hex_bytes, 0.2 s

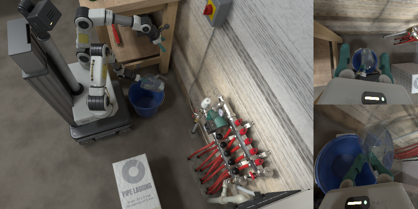R -40 1329 824, 83 56 0, 46 -68 -57, 4. L 77 1000 881, 56 83 3, 5 0 -100, 72. Camera 1705, 3 90 43, 100 -4 0

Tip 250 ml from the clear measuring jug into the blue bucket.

7F77E382178A86A828FF0800800800800800800000
